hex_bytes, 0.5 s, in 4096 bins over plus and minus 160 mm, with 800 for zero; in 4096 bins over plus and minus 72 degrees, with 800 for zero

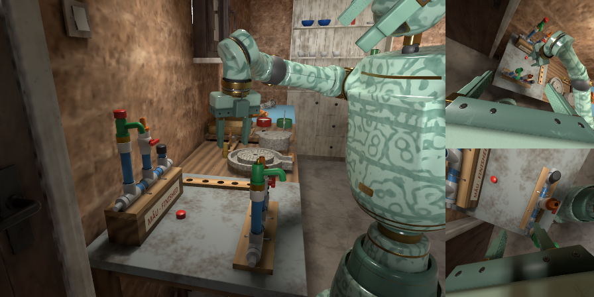R 23 192 651, -5 99 15, 93 -1 36, 54. L 200 -43 445, -57 73 37, 12 -36 92, 110. Base. Camera 1242, 0 31 95, 100 1 0

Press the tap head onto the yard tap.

A44764B218FF90D40A814800800800800800800000800800800
